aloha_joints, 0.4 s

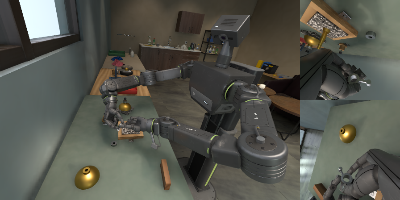R joints 74 10 -69 48 114 -70 55, 589 80 129, -60 77 -22, 62 27 -73, 10, tips 13 24 105, 13 57 105, 5 37 62, -8 34 56, -18 33 50. L joints 84 51 -108 118 -18 -31 -23, 579 87 126, 98 -15 14, 4 81 59, 9, tips 14 -24 104, 14 -54 105, 6 -38 53, -9 -35 47, -18 -35 43. Torso joints 723. Base. Camera 645 559 512, -32 -83 -46, -95 30 11
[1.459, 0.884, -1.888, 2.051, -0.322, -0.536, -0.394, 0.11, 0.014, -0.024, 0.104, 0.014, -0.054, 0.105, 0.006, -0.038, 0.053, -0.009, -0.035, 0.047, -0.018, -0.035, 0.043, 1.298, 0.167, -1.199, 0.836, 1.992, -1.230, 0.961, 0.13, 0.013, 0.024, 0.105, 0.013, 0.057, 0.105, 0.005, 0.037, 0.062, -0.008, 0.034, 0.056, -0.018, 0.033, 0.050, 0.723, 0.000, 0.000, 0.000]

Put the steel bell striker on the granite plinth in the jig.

[1.459, 0.883, -1.888, 2.051, -0.322, -0.536, -0.394, 0.00, 0.015, -0.024, 0.104, 0.014, -0.053, 0.105, 0.006, -0.038, 0.053, -0.009, -0.035, 0.047, -0.018, -0.035, 0.043, 1.298, 0.168, -1.200, 0.836, 1.992, -1.230, 0.961, 0.00, 0.014, 0.035, 0.101, 0.015, 0.045, 0.102, 0.005, 0.037, 0.058, -0.008, 0.034, 0.053, -0.017, 0.034, 0.047, 0.723, 0.000, 0.000, 0.000]
